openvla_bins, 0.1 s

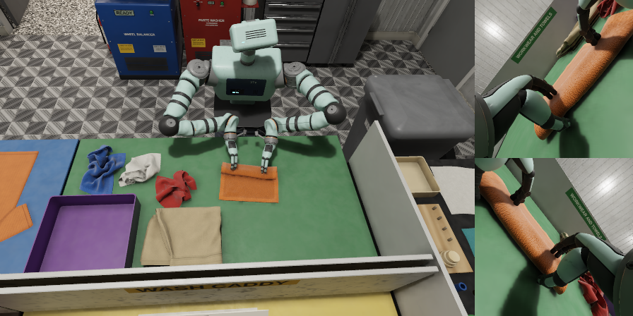R -21 31 1361, -6 87 49, 13 49 -86, 49, tips 12 9 105, 18 70 106, 4 70 105. L 128 46 1360, -7 85 52, 19 -50 85, 53, tips 12 -7 104, 18 -72 105, 4 -72 105. Base. Camera 1953, 5 -58 -81

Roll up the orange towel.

128 129 127 125 126 127 140 128 130 128 128 127 128 128 128 128 128 128 128 125 129 128 152 128 126 128 128 129 128 128 127 128 128 128 128
